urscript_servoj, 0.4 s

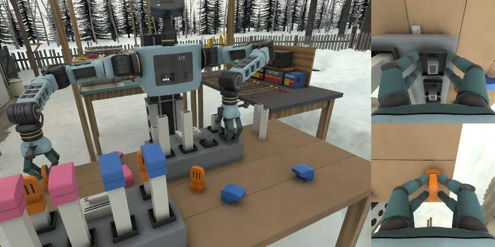R joints 105 100 -115 91 -93 80 -100, 344 -585 67, 0 0 -100, 2 -100 0, 15, tips 19 -15 131, 19 16 131, -19 17 131, -19 -17 131. L joints 100 31 -108 101 -83 77 67, 454 93 104, -1 1 -100, 100 -1 -1, 46, tips 19 30 130, 19 -32 131, -19 -31 131, -19 31 131. Torso joints 651. Base. Camera 1124 -362 505, -85 34 -40, 39 92 -4
servoj([1.8403, 1.7519, -2.0068, 1.5887, -1.6281, 1.3983, -1.7384]) # right
rq_move(220) # right
set_thumb([0.019, -0.015, 0.131]) # right
set_index([0.019, 0.016, 0.131]) # right
set_middle([-0.019, 0.017, 0.131]) # right
set_ring([-0.019, -0.017, 0.131]) # right
servoj([1.7533, 0.5418, -1.8875, 1.7599, -1.4482, 1.3390, 1.1715]) # left
rq_move(151) # left
set_thumb([0.019, 0.030, 0.130]) # left
set_index([0.019, -0.032, 0.131]) # left
set_middle([-0.019, -0.031, 0.131]) # left
set_ring([-0.019, 0.031, 0.131]) # left
set_torso([0.651])
set_base([0.000, 0.000, 0.0000])

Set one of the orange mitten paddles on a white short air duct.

servoj([1.8363, 1.7498, -2.0121, 1.5857, -1.6259, 1.3875, -1.7391]) # right
rq_move(255) # right
set_thumb([0.019, -0.013, 0.131]) # right
set_index([0.019, 0.013, 0.131]) # right
set_middle([-0.019, 0.015, 0.131]) # right
set_ring([-0.019, -0.012, 0.131]) # right
servoj([1.7352, 0.5372, -1.8987, 1.7550, -1.4667, 1.3201, 1.1741]) # left
rq_move(128) # left
set_thumb([0.019, 0.036, 0.130]) # left
set_index([0.019, -0.038, 0.131]) # left
set_middle([-0.019, -0.037, 0.131]) # left
set_ring([-0.019, 0.037, 0.130]) # left
set_base([0.000, 0.000, 0.0001])
